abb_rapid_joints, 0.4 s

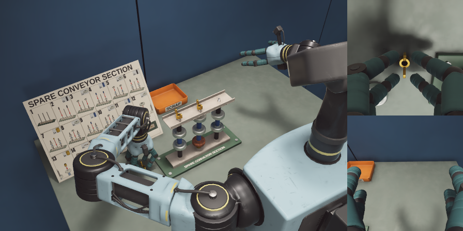R joints 40 66 -30 125 38 -62 136, 585 -270 284, 90 8 -44, 9 -100 -1, 112, tips 19 -66 131, 19 66 131, -19 66 131, -19 -66 131. L joints 87 45 -105 88 -92 73 -42, 516 234 32, 0 0 -100, 9 -100 0, 15, tips 18 16 131, 19 -16 131, -19 -15 131, -19 15 131. Torso joints 723. Base. Camera -214 439 941, 67 -30 -68, -44 -90 -4
T_ROB_R: MoveAbsJ [39.9,65.9,-30.2,124.9,37.9,-61.6,136.2], vmax, fine, tool0;
T_ROB_R: g_MoveTo 111.7;
T_ROB_R: Set_thumb [18.6,-66.0,131.1];
T_ROB_R: Set_index [18.6,65.9,131.1];
T_ROB_R: Set_middle [-18.6,65.9,131.1];
T_ROB_R: Set_ring [-18.6,-65.9,131.1];
T_ROB_L: MoveAbsJ [87.3,45.4,-105.1,87.9,-91.5,72.7,-42.0], vmax, fine, tool0;
T_ROB_L: g_MoveTo 15.1;
T_ROB_L: Set_thumb [18.5,15.7,130.8];
T_ROB_L: Set_index [18.6,-15.7,131.1];
T_ROB_L: Set_middle [-18.6,-15.5,131.2];
T_ROB_L: Set_ring [-18.6,15.3,131.1];
Set_torso [723.1];
Set_base [0.0,0.0,0.0];

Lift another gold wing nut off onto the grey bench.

T_ROB_R: Set_thumb [18.6,-65.8,131.2];
T_ROB_R: Set_index [18.6,65.7,131.2];
T_ROB_R: Set_middle [-18.6,65.7,131.2];
T_ROB_R: Set_ring [-18.6,-65.7,131.2];
T_ROB_L: MoveAbsJ [97.4,47.2,-101.6,92.1,-85.3,83.6,-44.3], vmax, fine, tool0;
T_ROB_L: g_MoveTo 15.3;
T_ROB_L: Set_thumb [18.4,15.6,130.8];
T_ROB_L: Set_index [18.6,-15.8,131.1];
T_ROB_L: Set_middle [-18.6,-15.6,131.1];
T_ROB_L: Set_ring [-18.6,15.4,131.1];
Set_base [-0.1,-0.1,0.0];
